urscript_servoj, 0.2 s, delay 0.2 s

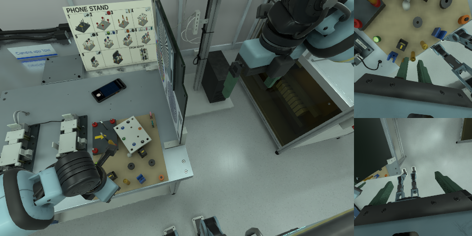R joints 108 39 -64 111 -75 115 -104, 393 -179 349, 0 0 -100, 0 -100 0, 110. L joints 85 61 -90 133 73 -85 20, 321 245 79, 0 0 -100, -80 -60 0, 24. Torso joints 493. Base. Camera 195 80 655, 46 -18 -87, -30 -95 4
servoj([1.8865, 0.6761, -1.1206, 1.9368, -1.3156, 2.0090, -1.8097]) # right
rq_move(0) # right
servoj([1.4822, 1.0635, -1.5634, 2.3190, 1.2687, -1.4763, 0.3474]) # left
rq_move(200) # left
set_torso([0.493])
set_base([0.000, 0.000, 0.0000])

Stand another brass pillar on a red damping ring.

servoj([1.8884, 0.6762, -1.1193, 1.9375, -1.3143, 2.0100, -1.8085]) # right
servoj([1.4508, 1.0554, -1.6237, 2.2894, 1.1919, -1.4105, 0.3464]) # left
set_base([0.000, 0.000, 0.0001])
